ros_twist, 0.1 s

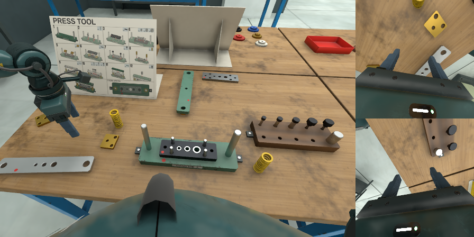R 270 -500 1042, 0 -1 -100, 95 -32 0, 76. L 468 282 936, 0 -1 -100, -96 -29 0, 76. Base. Head -5 48. Camera 108 -7 1326, 67 -6 -74, -9 -100 0

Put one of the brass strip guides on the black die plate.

right_twist: {linear: {x: 0.000, y: 0.000, z: 0.000}, angular: {x: 0.00, y: 0.00, z: 0.00}}
right_gripper: {position: 0.076}
left_twist: {linear: {x: 0.115, y: 0.201, z: -0.013}, angular: {x: 0.06, y: 0.02, z: 0.34}}
left_gripper: {position: 0.076}
cmd_vel: {linear: {x: 0.000, y: 0.000}, angular: {z: 0.00}}
head: {pan: 0.00, tilt: 0.00}
